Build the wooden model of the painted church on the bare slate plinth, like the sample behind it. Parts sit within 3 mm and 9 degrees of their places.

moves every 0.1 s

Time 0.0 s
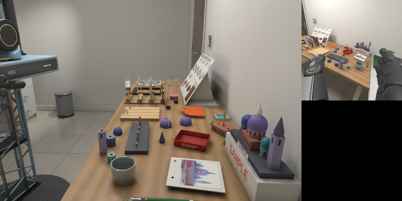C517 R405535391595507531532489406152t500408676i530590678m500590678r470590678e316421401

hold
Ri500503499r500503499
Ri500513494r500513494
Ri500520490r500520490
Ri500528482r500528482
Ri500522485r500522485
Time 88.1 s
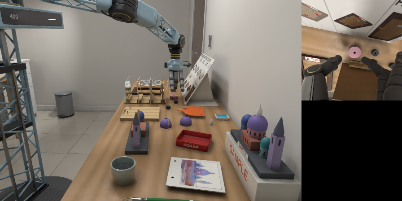C517 R534584587496600500508500400058t500459675i530625657m500540678r470624657e470472503

R500502499
R500499499500499500500
R500500499
R500500499500500500500
R500501499
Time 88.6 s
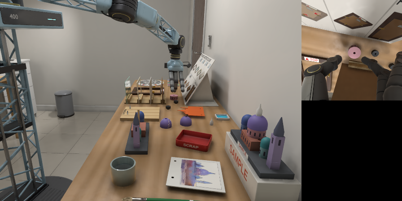C517 R534584587496600500508500400058t500459675i530625657m500540678r470624657e470472503

R501506497
R502513495
R502521494
R502523495
R501521497
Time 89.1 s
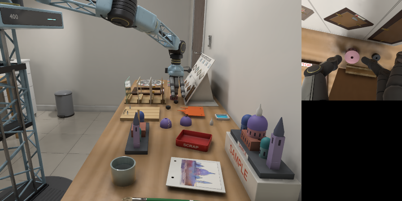C517 R535592585496600500508500400058t500459675i530625657m500540678r470624657e469476504

R501515498
R499508499
hold
R500499500
hold
hold
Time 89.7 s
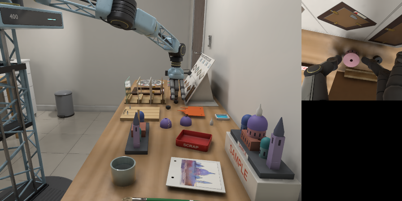C517 R535595584496600500508500400058t500459675i530625657m500540678r470624657e468479505

Rt500503500m500497500
Rt500504500m500495500
hold
Rt500504500m500495500
Rt500504500m500495500
Rt500504500
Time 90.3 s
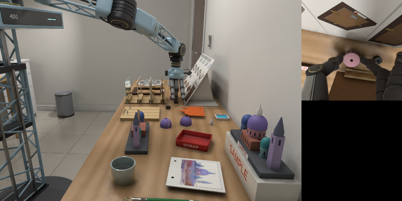C517 R535595585496600500508500400048t500463675i530625657m500534678r470624657e468479505

Rt500500501m500499500
Rt500502500i500497502m500495499r500498502
Rt500505499i500493506m500491498r500493506
Ri500493506
Rt500507498i500492506m500491498r500492506
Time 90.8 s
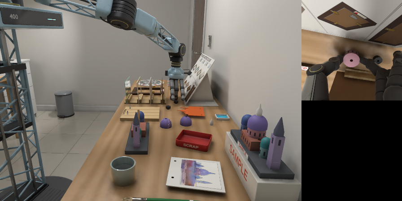C517 R535595585496600500508500400045t500464676i530618662m500532678r470618662e468479505

Rt500507499i500492506r500492506
Ri500492506r500492506
Rt500506499i500492505r500492505
R500498500i500492505r500492505
R500494500i500492505r500492505
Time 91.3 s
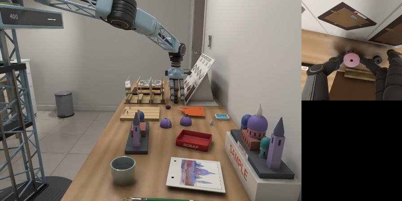C517 R535595585496600500508500400044t500464676i530606671m500532678r470607670e468479505

R500484500500501500500i500492505r500492505
R499470500500503500500i500493504r500493504
R499456499500504500500
R499446498500504500500
R498443495500505500500
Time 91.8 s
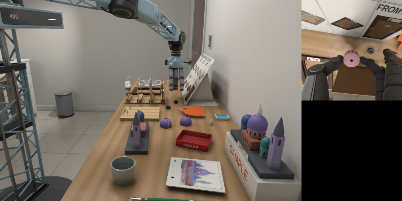C517 R535576584497600500503500400044t500464676i530599675m500532678r470599675e471468499

R495443491500507501500i500499500r500498501
R492447481500508501500
R487453470500510501500i500498500
R482465460500512501500i500497501
R479477453500513501500e494479444
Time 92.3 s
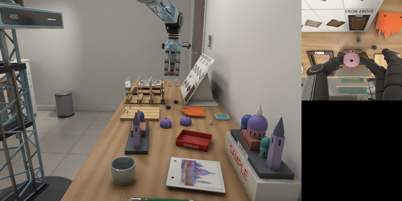C517 R529553571498600500486500401044t500464676i530596676m500532678r470597676e472450480

R477490448500512502500e491486443
R477499446500512502500e488491443
R476505445500512502500e486495445
R476508445500512501500
R476508446500512501500
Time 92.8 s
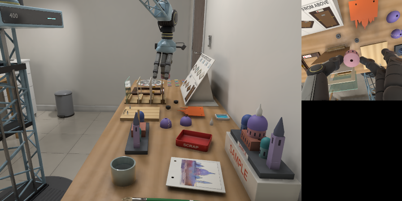C517 R518553544498600502465501406044t500464676i530595676m500532678r470597676e466444451

R476508446500512501500
R476507446499511501500
R477506446499511501500e476494454
R476507447500511501500e475497456
R476507447500512501500e472498455
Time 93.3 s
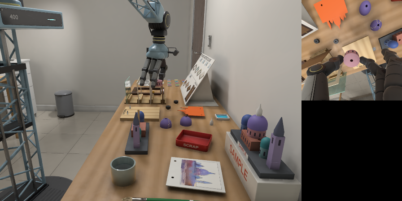C517 R506557517497600502447500415044t500464676i530595676m500532678r470597676e455441427

R476505447500512501500
R476507447500512501500
R477507447499511501500
R476507447499511501500e465496461
R476506447500511501500
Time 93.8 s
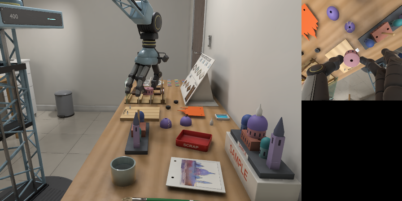C517 R494560491497600502431500428044t500464676i530595676m500532678r470597676e439438406

R476507446500512500500
R477506447499512500500e462496467
R477507448499511501500e461497469
R479506454500510501500
R484504465500508501500
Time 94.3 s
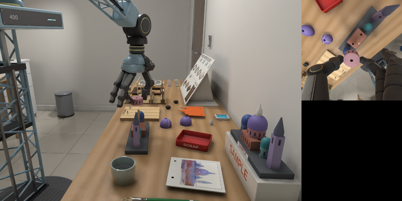C517 R483563465498600503418500442044t500464676i530595676m500532678r470597676e419436389

R491502480
R496502492
R499501498499501500500
hold
R500499501500500500500
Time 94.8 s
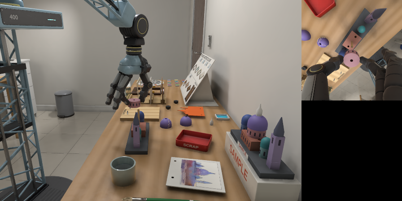C517 R482564462497600502416499445044t500464676i530595676m500532678r470597676e415435387

hold
hold
R504500494
R508500488
R510500485
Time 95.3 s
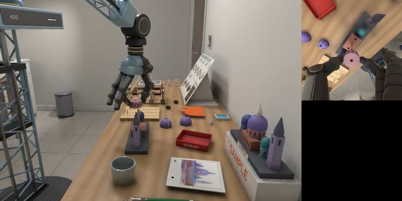C517 R484564459497600503417499445044t500464676i530595676m500532678r470597676e415435386

R509500486
R507500490500500499500
R505501494
R502502498
R500504499
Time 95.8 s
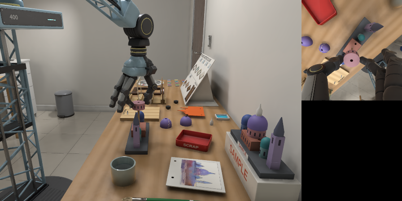C517 R487564455498600503417500445044t500464676i530595676m500532678r470597676e414436386

R500506500
R500506500
R500504500
hold
hold
hold
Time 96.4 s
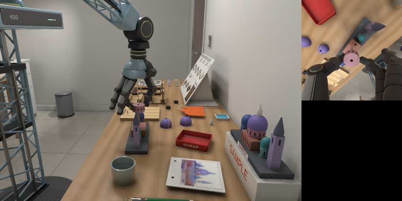C517 R486566455498600503417500445044t500464676i530595676m500532678r470597676e414437386

R500509500
R500519500
R500527500
R500529500
R500527501
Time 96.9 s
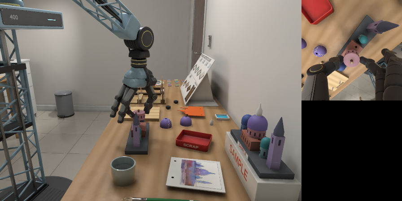C517 R486576455498600503417500445044t500464676i530595676m500532678r470597676e417443387

R500523500
R500516500
R500510500
R500505500
hold
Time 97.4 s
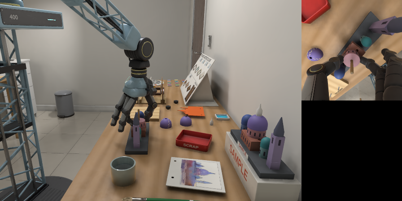C517 R487583455498600503417500445044t500465676i530595676m500532678r470597676e418448388

hold
hold
R500500500t500503499m500496499
Rt500499500m500499500
Rm500501500
Rt500499500
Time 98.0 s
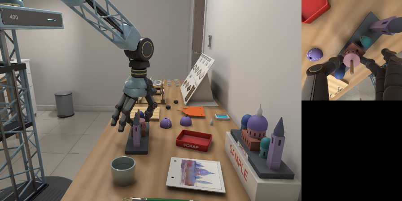C517 R487583455498600503417500445046t500464676i530595676m500533678r470597676e418448388

Rt500499500m500501500
Rt500498500m500501500
Rt500494500i500502499m500505500r500502499
Rt500494500i500515492m500506500r500514492
Rt500496500i500520489r500517490
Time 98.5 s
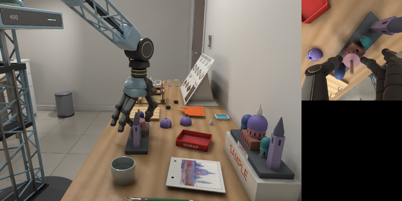C517 R487584455498600503417500445054t500459676i530598675m500537678r470601674e418448388

Ri500520488m500503500r500516490
R500497500t500499500i500515489m500502500r500512491
R500487500499499500500t500498500i500511491m500503500r500509493
R500475500499498499500m500502500
R501460502498496498500r500508493
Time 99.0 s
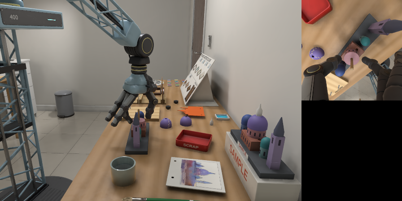C517 R487579455498600502417500444061t500457676i530623659m500541678r470620662e418444388

R505452505496493497500i500502498r500505496e499464503
R517453513493489495500r500503497e511465512
R528465521491485493500
R539484528490482491500
R543501531490481490500
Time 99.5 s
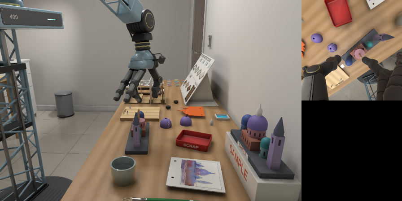C517 R497560462510599491431500428062t500456676i530624657m500542678r470624657e425428395

R545511532491480489500e538509532
R545514531491480487500e534514530
R545514531492481486500e531517529
R544515530493481486500e527519526
R543518529495482486500
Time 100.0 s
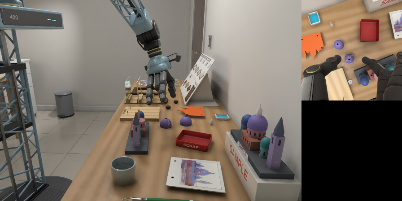C517 R520566478534593484459499409062t500456676i530624657m500542678r470625657e442434411

R539524526496482486500
R530533519497484487500
R519540513498487490500e507541506
R509538506499492493500
R503529501499495495500
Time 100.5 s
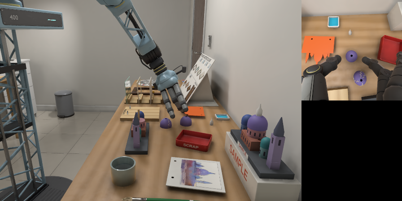C517 R534581487553584491483500402062t500456676i530624657m500542678r470625657e449450417

R500515500500498497500
hold
hold
hold
R500502500
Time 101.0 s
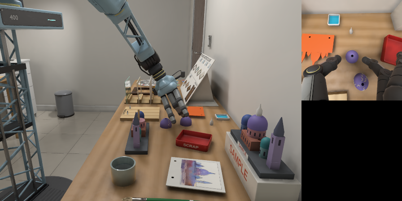C517 R534585487555583492485500401062t500456676i530624657m500542678r470625657e448454417

R502508499
R504516498
R506522497
R507524497
R506521498
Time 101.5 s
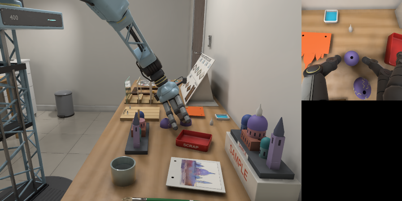C517 R536593486555583492485500401062t500456676i530624657m500542678r470625657e449460419

R505515499
R503508499
hold
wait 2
R499500500t500503500m500497500
R499499500t500505500m500495500
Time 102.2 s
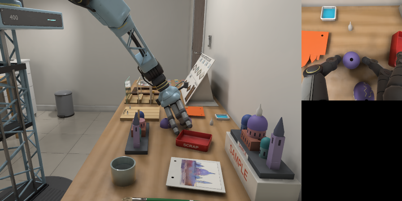C517 R538597486555583492484500401061t500456675i530624657m500541678r470625657e450463420

hold
Rt500505500m500496500
Rt500505500m500496500
Rm500496500
Rt500501500m500499500
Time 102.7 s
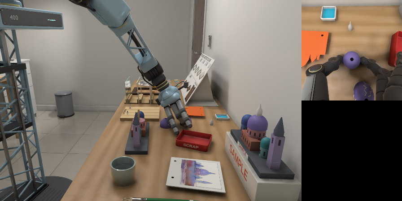C517 R538597486555583491484500401049t500462676i530624657m500535678r470624657e450463420

Rt500502499i500497502m500495499r500497502
Rt500505499i500493506m500491498r500493506
R500498500i500492506r500493506
R500489500t500506499i500492506r500492506
R500477500500501500500i500492506r500492506
R500462500i500492505r500492506
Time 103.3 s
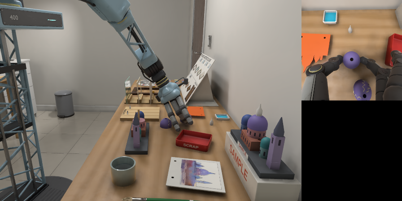C517 R538591486555583491484500401047t500463675i530613665m500534678r470613666e450459419

R499452500500502500500i500492505r500492505e497462493
R496446499500503500500i500492505r500492505
R491446497500504500500i500493504r500492505e492459491
R483449494499506500500i500493504r500492505e489460489
R474455490499507501500i500493504r500492504e486465487
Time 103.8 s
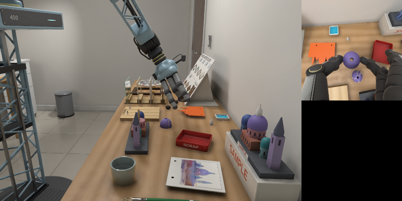C517 R533565484555583487477500403047t500463675i530602672m500534678r470602673e446440415

R463466486500509501500
R456478483500510500500i500495503r500496502
R450491481500511500500i500495503r500497501
R449499480499511501500
R448504479499510501500e482502481
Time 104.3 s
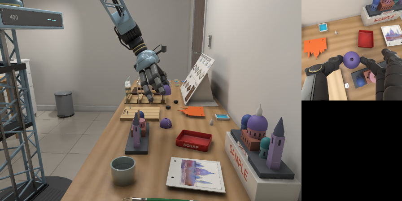C517 R510557475552583478461500408047t500463675i530595676m500534678r470595676e437430406

R448505480500510501500e481508481
R448506479500511500500e481509481
R449506480500511500500e482508483
R450508481499511501500e483510483
R453510482499510501500
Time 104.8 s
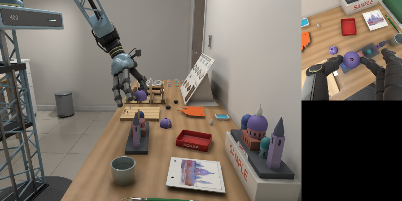C517 R484560464547583469445500417047t500463675i530594677m500534678r470595676e427434396

R467514487499507501500
R482517494500505501500
R494513498
hold
R500500500499500500500
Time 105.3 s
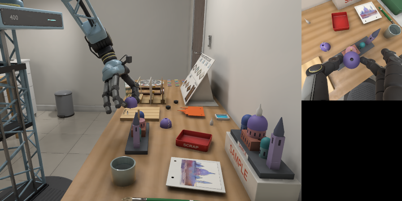C517 R477565462544583466440500420047t500463675i530594677m500534678r470595676e425440393

hold
hold
R507500495
R514500490
R518500487
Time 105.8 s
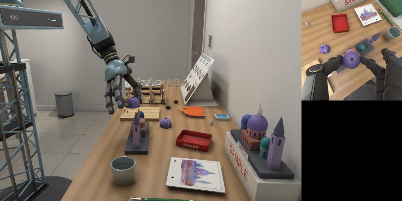C517 R481565459544583466440499420047t500463675i530594677m500534678r470595676e425439394

R517501489
R512500491
R507501495
R503502497
R501504499
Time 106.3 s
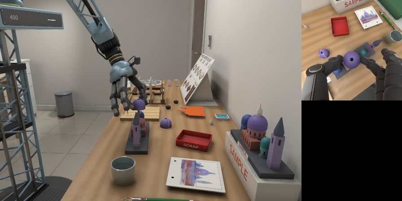C517 R486566456544583466440499420047t500463675i530594677m500534678r470595676e425437393

R500505500500500499500
R500506501
R500504500
R500502500
hold
